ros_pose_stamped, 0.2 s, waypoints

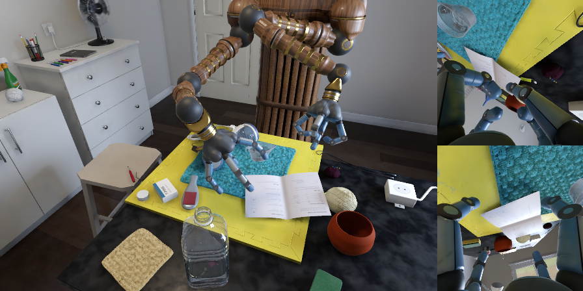R 818 21 877, -14 56 -82, -58 62 52, 173, tips 0 -96 180, 97 0 179, 0 97 179, -97 0 179. L 573 228 886, 57 -11 -82, -80 16 -58, 15, tips 0 0 178, 34 0 132, 0 -34 132, -34 0 133. Camera 1476 240 1468, -75 -34 -57, -40 92 -3
right_pose: {position: {x: 0.8181, y: 0.0213, z: 0.8773}, orientation: {x: -0.315, y: 0.900, z: 0.301, w: 0.027}}
right_gripper: {position: 0.1732}
right_thumb: {thumb_x: 0.0000, thumb_y: -0.0958, thumb_z: 0.1795}
right_index: {index_x: 0.0969, index_y: 0.0001, index_z: 0.1793}
right_middle: {middle_x: 0.0004, middle_y: 0.0970, middle_z: 0.1795}
right_ring: {ring_x: -0.0969, ring_y: -0.0003, ring_z: 0.1793}
left_pose: {position: {x: 0.5730, y: 0.2285, z: 0.8861}, orientation: {x: -0.604, y: 0.737, z: -0.234, w: 0.192}}
left_gripper: {position: 0.0149}
left_thumb: {thumb_x: 0.0000, thumb_y: 0.0002, thumb_z: 0.1785}
left_index: {index_x: 0.0338, index_y: -0.0004, index_z: 0.1323}
left_middle: {middle_x: 0.0001, middle_y: -0.0342, middle_z: 0.1324}
left_ring: {ring_x: -0.0341, ring_y: -0.0002, ring_z: 0.1328}

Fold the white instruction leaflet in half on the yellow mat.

right_pose: {position: {x: 0.8181, y: 0.0214, z: 0.8774}, orientation: {x: -0.315, y: 0.900, z: 0.301, w: 0.027}}
right_gripper: {position: 0.0834}
right_thumb: {thumb_x: 0.0000, thumb_y: -0.0238, thumb_z: 0.1865}
right_index: {index_x: 0.0589, index_y: 0.0031, index_z: 0.1903}
right_middle: {middle_x: -0.0006, middle_y: 0.0530, middle_z: 0.1905}
right_ring: {ring_x: -0.0599, ring_y: 0.0027, ring_z: 0.1903}
left_pose: {position: {x: 0.5729, y: 0.2284, z: 0.8862}, orientation: {x: -0.604, y: 0.737, z: -0.234, w: 0.192}}
left_thumb: {thumb_x: 0.0000, thumb_y: 0.0010, thumb_z: 0.1786}
left_index: {index_x: 0.0338, index_y: -0.0005, index_z: 0.1330}
left_middle: {middle_x: 0.0001, middle_y: -0.0346, middle_z: 0.1324}
left_ring: {ring_x: -0.0345, ring_y: -0.0002, ring_z: 0.1322}
